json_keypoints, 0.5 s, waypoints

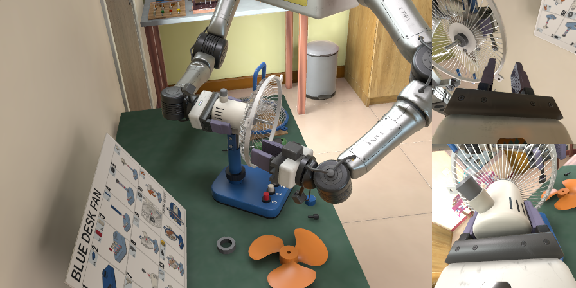R 446 216 238, -51 86 -6, 82 46 -34, 69. L 489 392 238, 32 -95 7, 95 32 2, 32. Base. Camera 983 1041 812, -42 -72 -55, -83 55 -9
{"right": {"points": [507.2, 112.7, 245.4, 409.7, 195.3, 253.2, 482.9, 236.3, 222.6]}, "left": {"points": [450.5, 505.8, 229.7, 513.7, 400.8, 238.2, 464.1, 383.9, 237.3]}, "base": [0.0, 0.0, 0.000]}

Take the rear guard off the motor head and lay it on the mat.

{"right": {"points": [507.2, 112.6, 245.9, 414.0, 197.7, 251.4, 479.1, 233.9, 224.4]}, "left": {"points": [462.1, 466.0, 232.3, 510.1, 355.9, 240.5, 490.9, 349.4, 240.1]}}
